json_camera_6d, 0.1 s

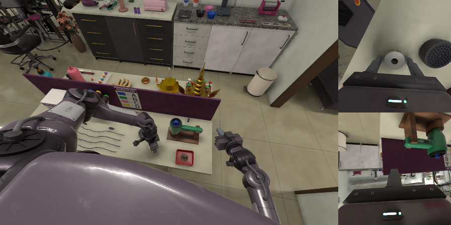R 258 91 716, -12 -44 89, -99 12 -7, 0. L -103 213 888, 0 55 83, -38 -77 51, 72. Base. Camera 883, 0 -55 -83
{"right": {"position": [0.258, 0.091, 0.716], "rotation": [0.075, 0.889, 0.452, -0.990, 0.122, -0.075], "gripper": 0.000}, "left": {"position": [-0.103, 0.213, 0.888], "rotation": [-0.925, 0.316, -0.213, -0.381, -0.771, 0.511], "gripper": 0.072}, "base": [0.000, 0.000, 0.000]}

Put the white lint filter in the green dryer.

{"right": {"position": [0.258, 0.092, 0.716], "rotation": [0.076, 0.889, 0.452, -0.990, 0.122, -0.075], "gripper": 0.000}, "left": {"position": [-0.103, 0.213, 0.888], "rotation": [-0.925, 0.316, -0.212, -0.381, -0.771, 0.510], "gripper": 0.069}, "base": [0.000, 0.000, 0.000]}
